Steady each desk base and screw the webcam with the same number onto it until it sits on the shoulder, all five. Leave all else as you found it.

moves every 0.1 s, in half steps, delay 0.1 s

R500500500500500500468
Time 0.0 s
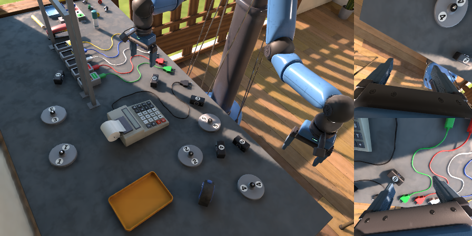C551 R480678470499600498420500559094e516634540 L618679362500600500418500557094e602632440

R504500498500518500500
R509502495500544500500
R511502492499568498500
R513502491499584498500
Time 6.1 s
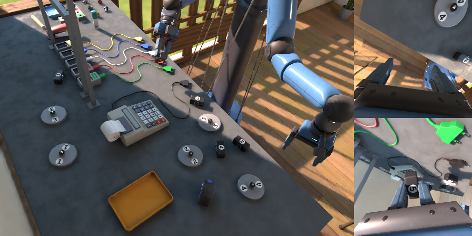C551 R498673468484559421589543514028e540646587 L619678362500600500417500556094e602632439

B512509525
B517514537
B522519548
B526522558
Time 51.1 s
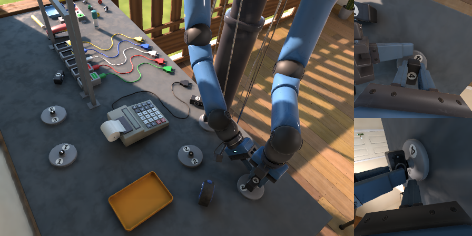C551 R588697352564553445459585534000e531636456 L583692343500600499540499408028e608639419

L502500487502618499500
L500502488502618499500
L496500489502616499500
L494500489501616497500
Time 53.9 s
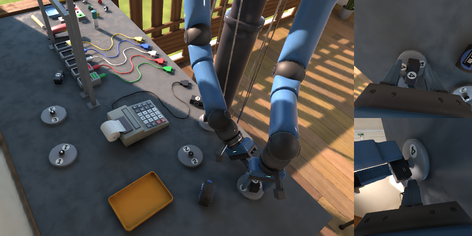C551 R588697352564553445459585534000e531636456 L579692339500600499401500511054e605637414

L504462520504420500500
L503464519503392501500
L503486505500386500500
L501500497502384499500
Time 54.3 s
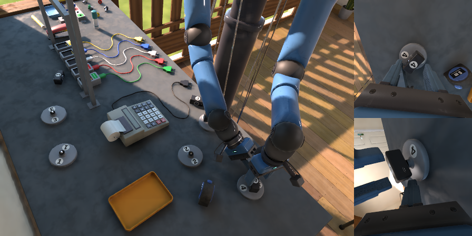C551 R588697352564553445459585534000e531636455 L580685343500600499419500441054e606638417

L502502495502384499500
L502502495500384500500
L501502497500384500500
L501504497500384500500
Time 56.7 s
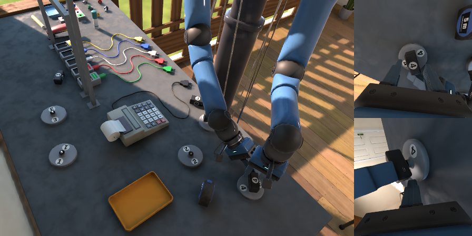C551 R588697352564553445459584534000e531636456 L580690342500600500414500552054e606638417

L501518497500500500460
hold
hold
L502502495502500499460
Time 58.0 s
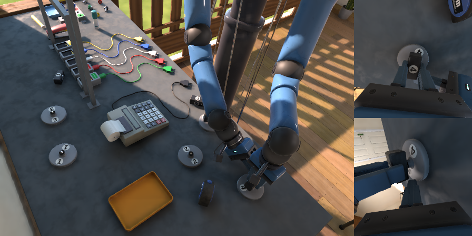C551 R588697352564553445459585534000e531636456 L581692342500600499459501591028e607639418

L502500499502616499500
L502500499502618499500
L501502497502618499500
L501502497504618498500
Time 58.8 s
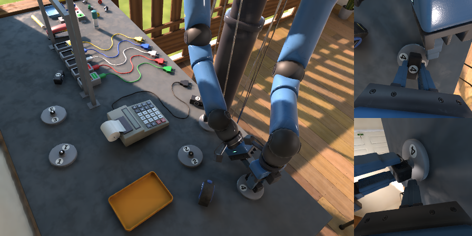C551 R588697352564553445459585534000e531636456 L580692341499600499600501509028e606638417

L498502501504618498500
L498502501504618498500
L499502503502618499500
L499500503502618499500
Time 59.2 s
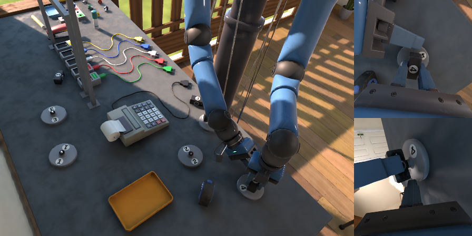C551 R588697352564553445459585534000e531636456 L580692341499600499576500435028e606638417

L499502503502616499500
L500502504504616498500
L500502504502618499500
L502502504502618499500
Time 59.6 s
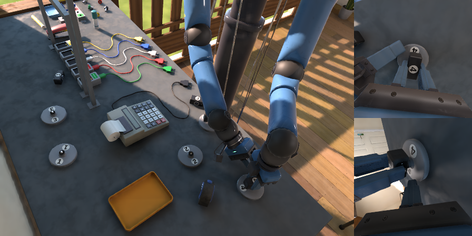C551 R588697352564553445459585534000e531636456 L579692342499600499497499400028e606638417

L502502504502618499500
L502502504502618499500
L504500503502618499500
L504500503502616499500
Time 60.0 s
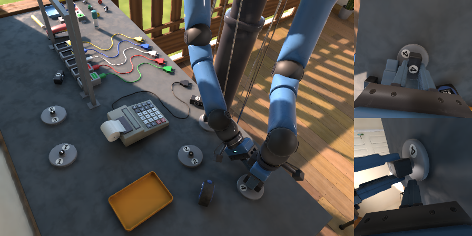C551 R588697352564553445459585534000e531636456 L579692342500600499420499440028e606638418

L504500503502616499500
L504500503502610499500
L503500501502568499500
L503500501502524499500
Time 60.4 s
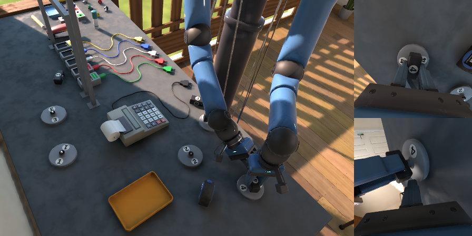C551 R588697352564553445459585534000e531636456 L580692343500600499400500509028e606639418

hold
hold
L501502497500500500500
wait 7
L501502497500500500526
hold
hold
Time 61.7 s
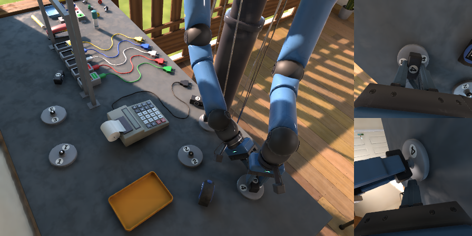C551 R588697352564553445459585534000e531636456 L580692343500600499401500511028e606639418

hold
hold
hold
hold
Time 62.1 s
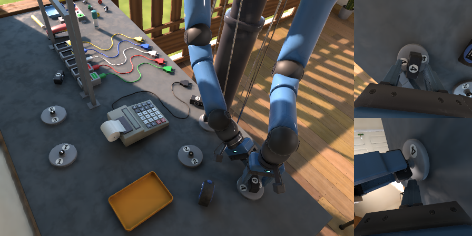C551 R588697352564553445459585534000e531636456 L580692343500600499401500511054e606639418

L502488495502468499500
R501524502 L501464493502420499500
L501464493502392499500
L501484493503386501500
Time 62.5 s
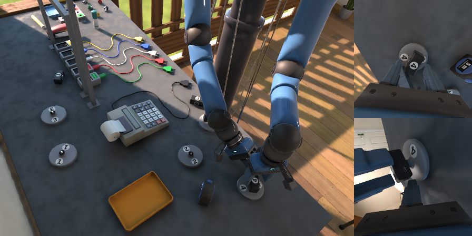C551 R588697352564553445459585534000e531635455 L580686343500600500408500461054e606638417

L501500493501384502500
L502504495500382500500
L501504497500384500500
L500502496500384500500
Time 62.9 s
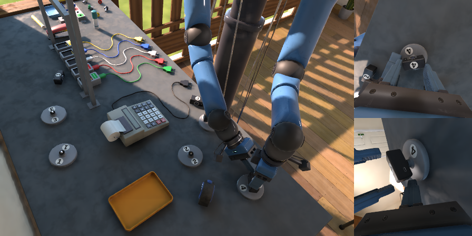C551 R588697352564553445459585533000e531636455 L580686343500600500473500404054e606638417

L502502495502384499500
L502502495503384501500
L502504495500384500500
L503504496500384500500
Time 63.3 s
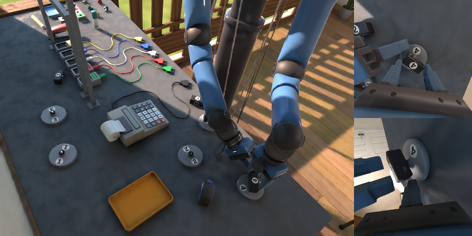C551 R588697352564553445459585534000e531636456 L580686342500600500559500419054e606638417

L501502497500384500500
L500502496500384500500
L500504496500384500500
L500504496501384502500
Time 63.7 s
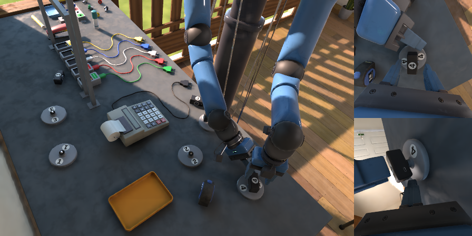C551 R588697352564553444459585534000e531636455 L580686343501600500600499496054e606638417

L501504497501384502500
L501502497500384500500
L500502496500384500500
L500504496500384500500
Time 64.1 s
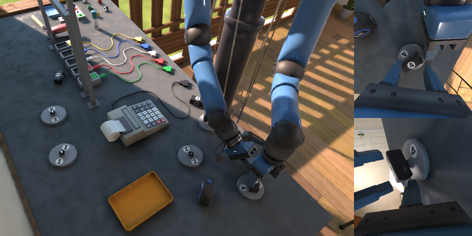C551 R588697352564553444459585534000e531636455 L580686343500600500565500576054e606638417

L500504496500384500500
L500502496501384502500
L500502496501382502500
L502504495500382500500
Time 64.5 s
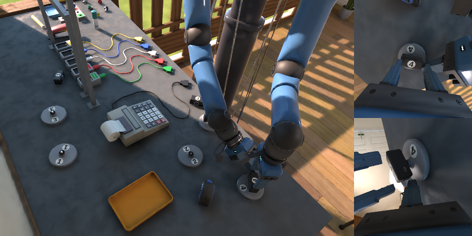C551 R588697352564553444459585534000e531636455 L580685343500600500481500598054e606638417

L500506496500384500500
L499510494500386500500
L500522496502416499500
L500538496500462500460
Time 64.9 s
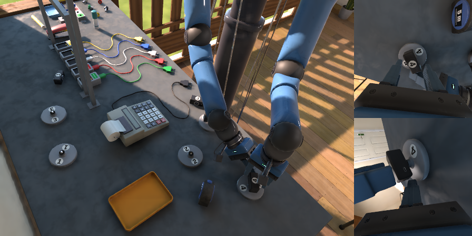C551 R588697352564553444459585534000e531636455 L580688343500600500416500555054e606638417

L502536495500492500460
L503518496500500500460
hold
L500504496500500500460
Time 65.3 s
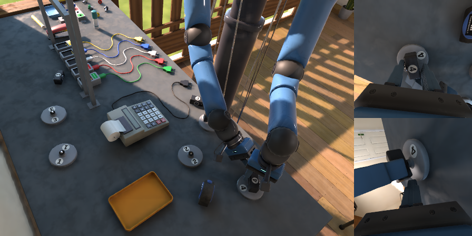C551 R588697352564553444459585534000e531636456 L580692343500600499414501551031e606638418

L500504496503502501469
hold
hold
L502502499500550500500
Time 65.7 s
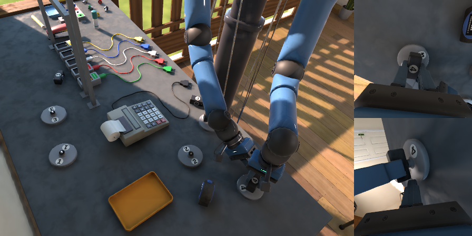C551 R588697352564553444459585534000e531636455 L580692343500600500415500552028e606638417

L504502500501600502500
L504502500503614501500
L504502498502616499500
L504502498502618499500
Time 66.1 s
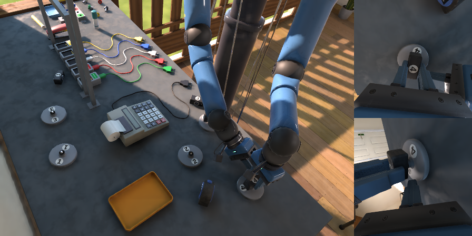C551 R588697352564553444459585534000e531636456 L581692342500600499491501600028e607638418

L501502497504618498500
L501502497504618498500
L501502497502618499500
L499502498502618499500
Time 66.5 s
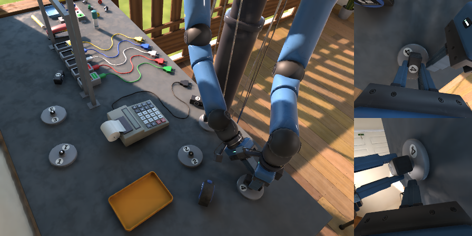C551 R588697352564553444459585534000e531636456 L581692341500600499572501569028e606638417

L499502498504618498500
L499504498504616498500
L500502500502616499500
L498502501502618499500
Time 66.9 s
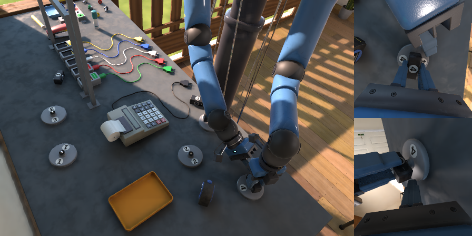C551 R588697352564553445459585534000e531636456 L580692341499600499599500487028e606638417

L498504501502618499500
L499504503504618498500
L499504503502618499500
L499504503502618499500
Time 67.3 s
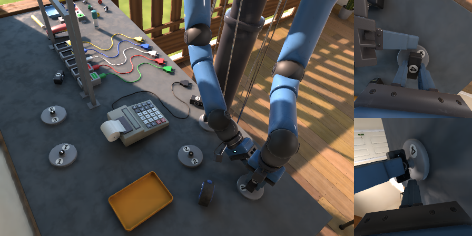C551 R588697352564553445459585534000e531636456 L579692341499600499560500420028e606638417

L500504504502618499500
L502504504502616499500
L502504504502616499500
L502504504502618499500
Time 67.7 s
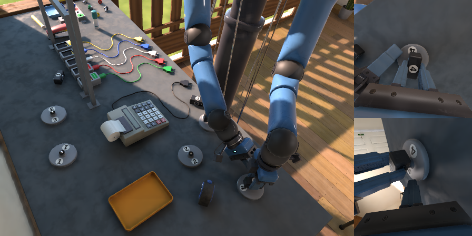C551 R588697352564553444459585534000e531636456 L579692342500600499464499407028e606638417

L502504504502618499500
L504502503502616499500
L504502503502618499500
L505502502502618499500
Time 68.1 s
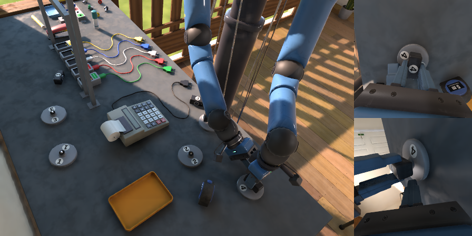C551 R588697352564553444459585534000e531636456 L579692343500600499408500460028e606638418

L505502502502608499500
L503502501502566499500
L503502501502524499500
hold
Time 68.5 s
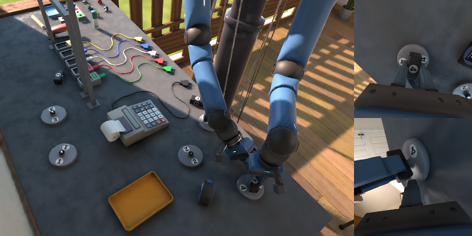C551 R588697352564553445459585534000e531636456 L580692343500600499401500511028e606638418

hold
L501502497500500500500
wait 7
L500502496500500500526
hold
hold
hold
hold
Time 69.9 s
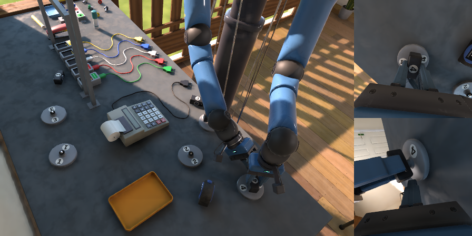C551 R588697352564553444459585534000e531636455 L580692343500600499401500511046e606638418

hold
hold
L502490495502468499500
R501520502 L502466495503420501500
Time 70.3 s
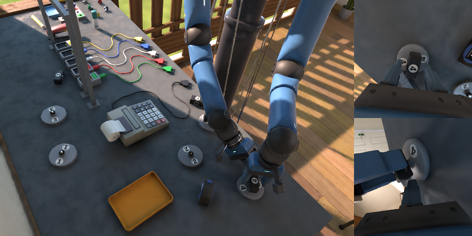C551 R588697352564553444459585534000e531636455 L580691343500600499400500501054e606638418

L501464493503392501500
L502484495502386499500
L503500496502384499500
L500504496500384500500
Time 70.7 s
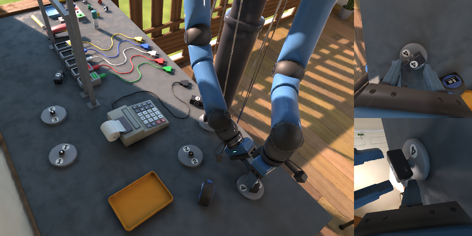C551 R588697352564553445459585534000e531636456 L580686342500600500434500425054e606638417

L502502495500384500500
L503502496500384500500
L501504497500384500500
L500504496500384500500
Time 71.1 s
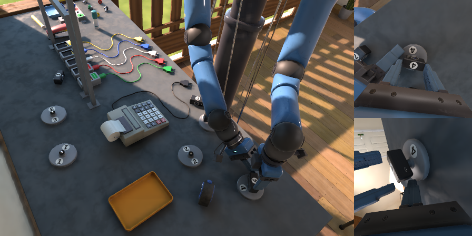C551 R588697352564553445459585534000e531636456 L580686342500600500518500402054e606638417

L500502496500384500500
L501502497500384500500
L501502497501384502500
L503502496501382502500
